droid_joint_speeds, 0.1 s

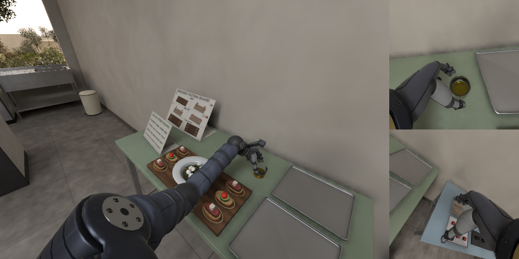R joints 100 65 -77 121 -106 86 -125, 501 -260 313, 0 0 -100, 100 0 0, 96, tips 15 -12 123, 21 106 124, 4 106 125, -13 107 122, -28 104 102. L joints 41 21 -4 65 34 -62 23, 724 314 68, 17 -46 -87, -94 -35 0, 80, tips 15 1 124, 24 -94 125, 6 -94 125, -10 -40 66, -22 -39 60. Torso joints 735. Base. Camera 107 70 620, 54 67 -51, 78 -63 0

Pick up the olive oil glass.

[0.00, 0.00, 0.00, 0.00, 0.00, 0.00, 0.01, 0.00, 0.000, 0.000, 0.000, 0.000, 0.000, 0.000, 0.000, 0.000, 0.000, 0.000, 0.000, 0.000, 0.000, 0.000, 0.000, -0.02, -0.05, -0.02, -0.08, -0.02, 0.11, -0.02, 0.17, 0.000, 0.000, 0.000, 0.000, 0.000, 0.000, 0.000, 0.000, 0.000, 0.000, 0.000, 0.000, 0.000, 0.000, 0.000, 0.000, 0.000, 0.000, 0.00]
